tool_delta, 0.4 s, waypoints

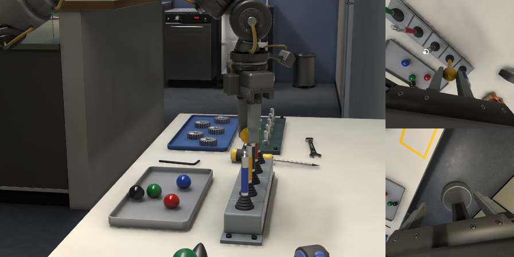R -401 184 951, 0 100 0, -82 0 -57, 110. L 100 293 1145, 0 100 0, 31 0 -95, 31. Camera 456, 0 24 97, 100 1 0

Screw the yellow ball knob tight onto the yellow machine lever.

R500500500 L500500499500500392515
